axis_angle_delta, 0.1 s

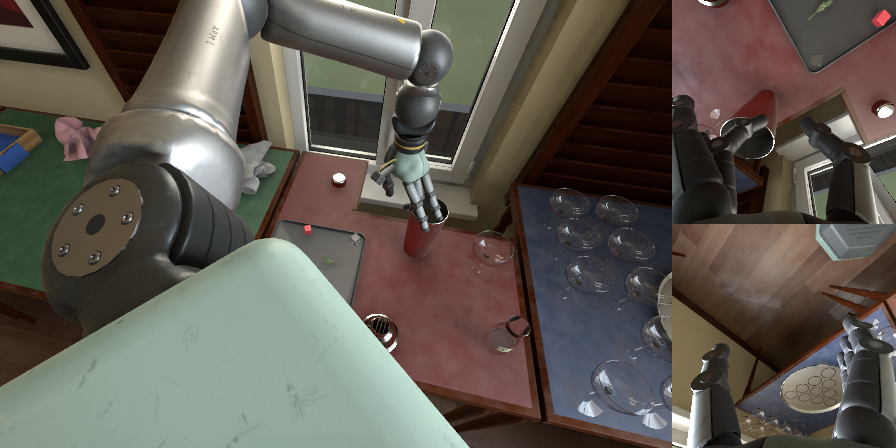R 423 -541 1082, 0 0 -100, 0 100 0, 126, tips 0 -75 145, 23 74 147, 0 74 147, -23 74 147. L 505 343 942, 0 -4 -100, 0 100 -4, 37, tips 0 29 144, 23 -97 133, 0 -26 146, -23 -95 136. Base. Head 52 53. Camera 100 57 1479, 37 47 -80, 79 -62 0

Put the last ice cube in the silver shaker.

right position: 0.0 0.1 0.1; rotation: -0.85 -0.53 0.00 0.1
left position: -3.5 3.8 -3.5; rotation: -0.41 0.04 0.91 4.4; gripper: 3.8; thumb: 0.0 0.0 0.0; index: 0.0 -0.5 -0.4; middle: 0.0 0.0 0.0; ring: 0.0 -0.6 -0.4
base: 0.0 0.0 0.0
